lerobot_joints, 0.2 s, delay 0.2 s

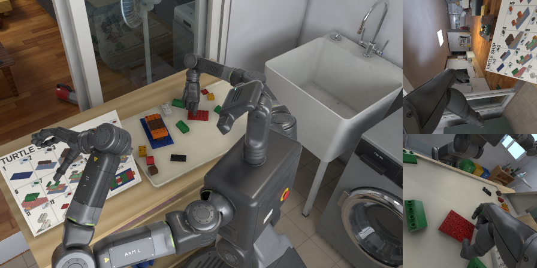R joints 78 45 -74 50 111 -105 -118, 495 -366 34, 0 0 -100, -57 82 0, 35, tips 16 12 110, 15 81 111, 7 44 74, -10 40 66, -22 39 60. L joints 98 63 -45 126 52 -110 1, 425 370 412, 37 69 -62, -92 36 -15, 96, tips 15 12 123, 21 -106 124, 4 -106 125, -13 -107 122, -28 -104 102. Torso joints 274. Base. Camera -268 670 1201, 40 -57 -72, -80 -60 4
{"right_j1.pos": 77.7, "right_j2.pos": 45.1, "right_j3.pos": -74.2, "right_j4.pos": 49.6, "right_j5.pos": 111.0, "right_j6.pos": -105.2, "right_j7.pos": -117.8, "right_grip.pos": 36, "right_thumb_x.pos": 15.5, "right_thumb_y.pos": 12.5, "right_thumb_z.pos": 110.4, "right_index_x.pos": 15.4, "right_index_y.pos": 80.8, "right_index_z.pos": 111.0, "right_middle_x.pos": 6.5, "right_middle_y.pos": 43.9, "right_middle_z.pos": 74.1, "right_ring_x.pos": -9.7, "right_ring_y.pos": 40.3, "right_ring_z.pos": 65.9, "right_little_x.pos": -21.5, "right_little_y.pos": 39.2, "right_little_z.pos": 59.6, "left_j1.pos": 98.4, "left_j2.pos": 63.0, "left_j3.pos": -45.0, "left_j4.pos": 125.8, "left_j5.pos": 52.3, "left_j6.pos": -109.9, "left_j7.pos": 0.9, "left_grip.pos": 100, "left_thumb_x.pos": 15.1, "left_thumb_y.pos": 12.0, "left_thumb_z.pos": 123.1, "left_index_x.pos": 21.1, "left_index_y.pos": -105.7, "left_index_z.pos": 124.2, "left_middle_x.pos": 4.0, "left_middle_y.pos": -106.2, "left_middle_z.pos": 125.3, "left_ring_x.pos": -12.5, "left_ring_y.pos": -106.9, "left_ring_z.pos": 121.5, "left_little_x.pos": -28.1, "left_little_y.pos": -104.4, "left_little_z.pos": 102.2, "t1.pos": 274.0, "forward.pos": 0.0, "left.pos": 0.0, "turn_left.pos": 0.0}

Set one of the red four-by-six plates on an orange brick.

{"right_j1.pos": 77.3, "right_j2.pos": 44.9, "right_j3.pos": -74.2, "right_j4.pos": 49.3, "right_j5.pos": 110.8, "right_j6.pos": -104.8, "right_j7.pos": -118.1, "right_grip.pos": 36, "right_thumb_x.pos": 14.6, "right_thumb_y.pos": 12.6, "right_thumb_z.pos": 110.1, "right_index_x.pos": 15.0, "right_index_y.pos": 80.7, "right_index_z.pos": 110.7, "right_middle_x.pos": 6.5, "right_middle_y.pos": 43.9, "right_middle_z.pos": 74.2, "right_ring_x.pos": -9.7, "right_ring_y.pos": 39.6, "right_ring_z.pos": 66.3, "right_little_x.pos": -21.4, "right_little_y.pos": 39.2, "right_little_z.pos": 59.6, "left_j1.pos": 98.3, "left_j2.pos": 63.1, "left_j3.pos": -45.0, "left_j4.pos": 125.8, "left_j5.pos": 52.2, "left_j6.pos": -109.8, "left_j7.pos": 1.0, "left_grip.pos": 100, "left_thumb_x.pos": 15.1, "left_thumb_y.pos": 12.0, "left_thumb_z.pos": 123.1, "left_index_x.pos": 21.1, "left_index_y.pos": -105.7, "left_index_z.pos": 124.2, "left_middle_x.pos": 4.0, "left_middle_y.pos": -106.2, "left_middle_z.pos": 125.3, "left_ring_x.pos": -12.5, "left_ring_y.pos": -106.9, "left_ring_z.pos": 121.5, "left_little_x.pos": -28.1, "left_little_y.pos": -104.4, "left_little_z.pos": 102.2, "t1.pos": 274.0, "forward.pos": 0.0, "left.pos": -0.1, "turn_left.pos": 0.0}
